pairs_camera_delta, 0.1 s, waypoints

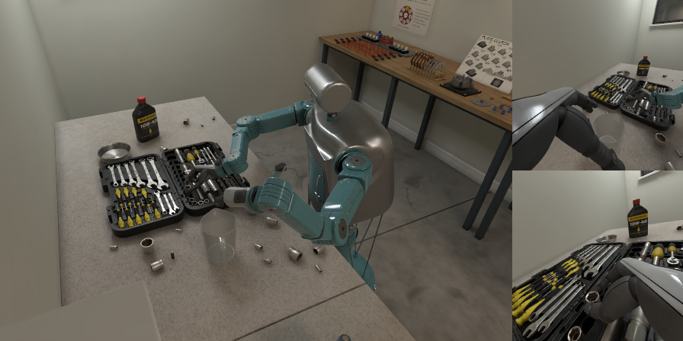R -269 67 1459, -63 77 -10, -64 -44 63, 10, tips 15 30 124, 15 64 125, 7 45 63. L -39 90 1027, 10 30 95, 99 10 -13, 96, tips 15 12 123, 21 -106 124, 4 -106 125. Base. Camera 1807, 1 -82 -57

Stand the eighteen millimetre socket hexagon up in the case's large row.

R: position x=+0 y=+1 z=+1 rotation rx=+0.4 ry=-0.2 rz=-0.5 grip=-10 thumb thumb_x=+1 thumb_y=+16 thumb_z=-5 index index_x=+2 index_y=-15 index_z=-5 middle middle_x=+0 middle_y=-1 middle_z=+1 | L: position x=+0 y=+1 z=+0 rotation rx=+0.0 ry=+0.2 rz=+0.0 | base forward=+0 left=+0 turn_left=+0.0
